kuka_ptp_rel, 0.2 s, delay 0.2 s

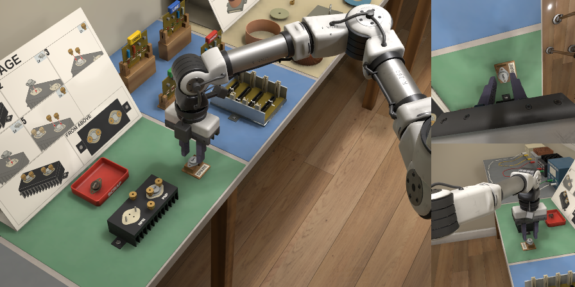R joints 39 100 -97 102 -81 81 -40, 738 102 47, 0 0 -100, -98 -20 0, 30. Torso joints 602. Base. Camera 78 721 984, 49 -51 -71, -72 -70 1

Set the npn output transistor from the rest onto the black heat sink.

PTP_REL {A1 -0.03, A2 -0.11, A3 -0.14, A4 0.02, A5 -0.13, A6 -0.12, A7 0.05}
